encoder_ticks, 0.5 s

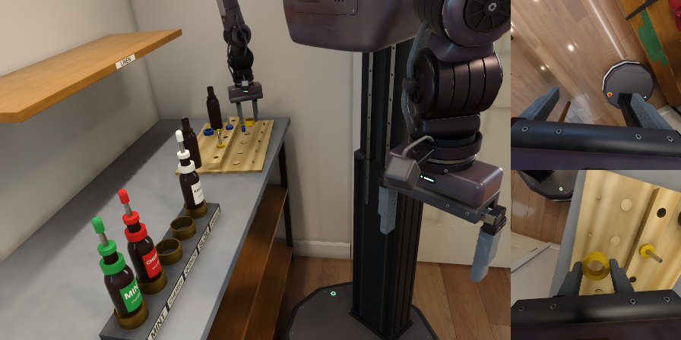R joints 20 107 -121 110 11 -3 18, -6 -501 129, 1 2 -100, 89 -45 0, 40. L joints -29 98 14 125 -73 -3 127, 335 365 297, 0 0 -100, 0 -100 0, 110. Torso joints 932. Base. Camera 705 550 637, -49 -72 -49, -79 61 -11
2274,3262,672,3301,2168,2013,2249,40,1721,3164,2202,3469,1214,2016,3497,110,932,0,0,2048

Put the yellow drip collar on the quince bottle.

2349,3468,826,3377,2019,2185,2632,31,1721,3164,2202,3469,1214,2016,3498,110,931,0,0,2048
